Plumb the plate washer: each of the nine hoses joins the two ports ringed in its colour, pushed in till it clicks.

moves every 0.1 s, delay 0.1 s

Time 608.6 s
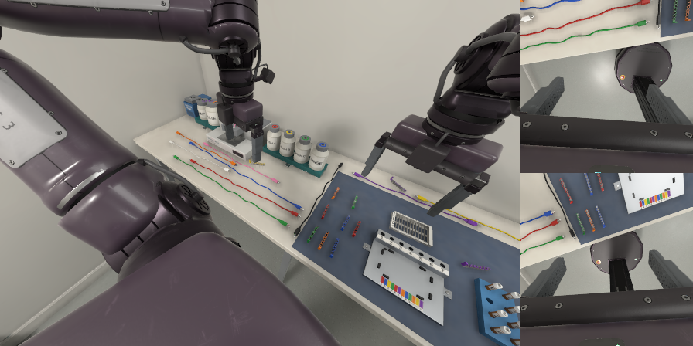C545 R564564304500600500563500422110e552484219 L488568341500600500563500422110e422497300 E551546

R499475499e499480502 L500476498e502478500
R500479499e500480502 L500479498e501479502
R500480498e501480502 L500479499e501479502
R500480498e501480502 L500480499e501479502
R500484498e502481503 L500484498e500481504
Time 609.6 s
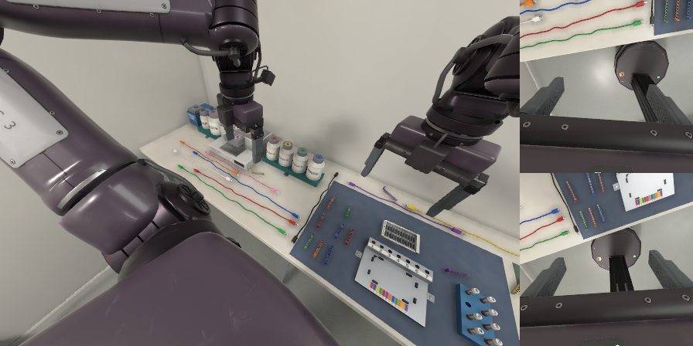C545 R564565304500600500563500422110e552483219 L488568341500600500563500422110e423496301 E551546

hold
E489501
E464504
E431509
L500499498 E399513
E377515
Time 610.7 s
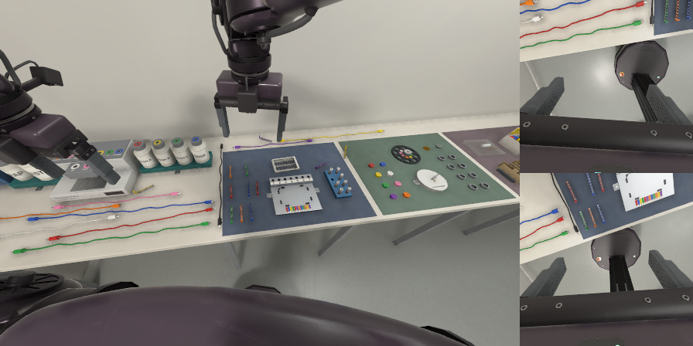C550 R491563330500600500600500493110e544481263 L411566300500600500600500492110e396494224 E504551

hold
hold
hold
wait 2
R502501499500503500460 L502500500501500498460
R503502499500506501460 L503500502503499496460
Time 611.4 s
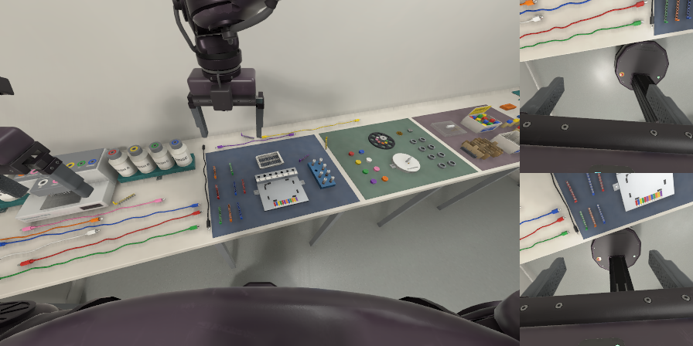C551 R483562329500600500600500500110e542481266 L406566293500600500600500500110e397494216 E500552

R504504500500511501460 L505502504505499493460
R506505500500515502460 L506503506507499490500
R506506500500518502460 L507503507507499489460
R506507500500519502460 L507503508507499488460
R507507501500519501460 L507504509508499488460
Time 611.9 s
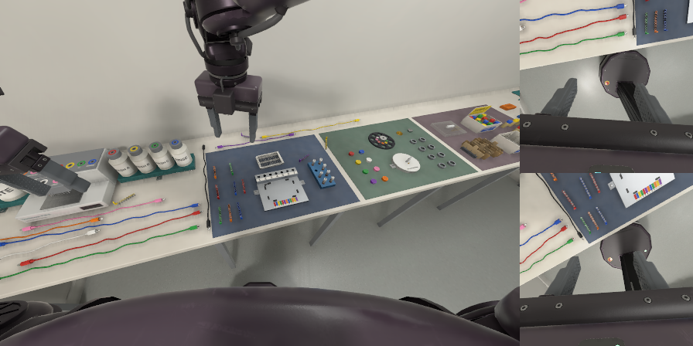C551 R485565330498600500597502478070e546482269 L408568296515598509599485501069e390502213 E500552

R507507501500519501464 L507504509508499489472
R507507500499519502500 L507504508507500490500
R507507501499518502500e510506513 L508504507507500490500
R507506501500518501500e510508515 L508505508506500490500
R507507500500519501500e509507514 L508505508506501490500
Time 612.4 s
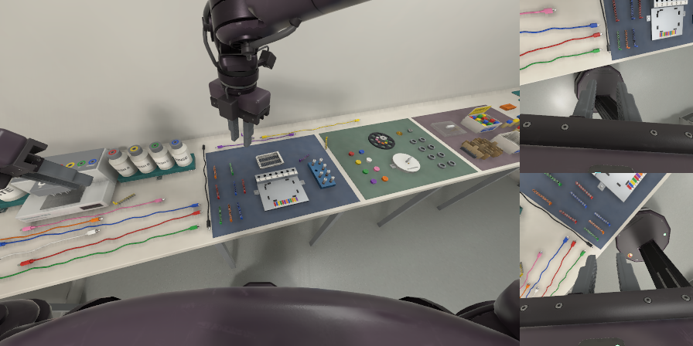C551 R488569331495600500585504447026e551484274 L411570301533592522594466499026e382516208 E500552

R507507501499519501500 L507505508506501490500
R507507501499519501500 L507505508506501491500
R507507500499519501500 L508505508505501492500
R507506500499519501500 L509505508505502492500
R508507501499518501500 L509506508505502493500
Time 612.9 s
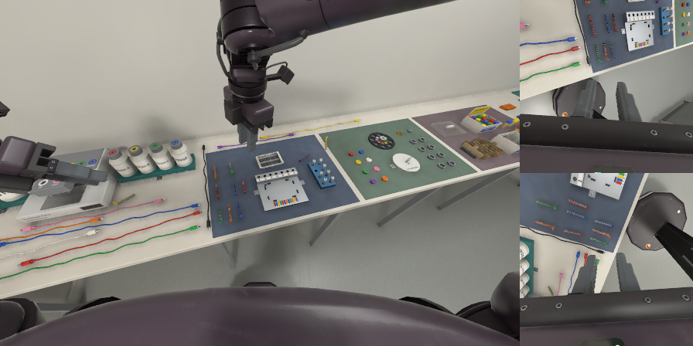C551 R491574332493600501558505418026e557487280 L415574306551580531585448492026e379525206 E500552

R508507501499518501500 L509506507504502493500
R508507500499519501500 L510506507504503494500
R507507500499519501500 L509506508504503495500
R507507500499519501500 L510507508503504495500
R507507501499519501500 L510507508503504495500
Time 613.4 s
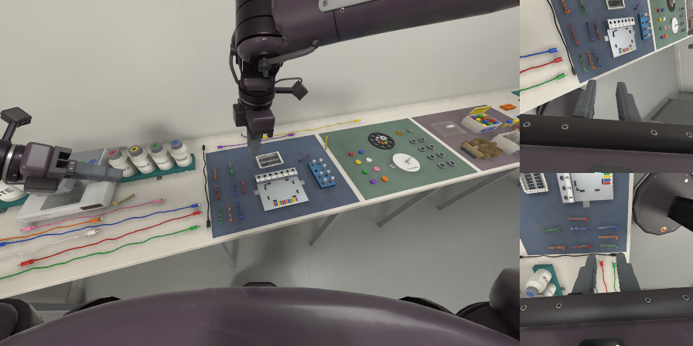C551 R495578333492600501525503403026e562491284 L419578311562570534578439484026e377530208 E500552

R508507501499519501500 L511507507503504496500
R508507500499518500500 L511506507503504497500
R508507500499518500500 L512506507503505497500
R508507500499519501500 L511507507502505497500
R508507500499519501500 L512507507502505498500
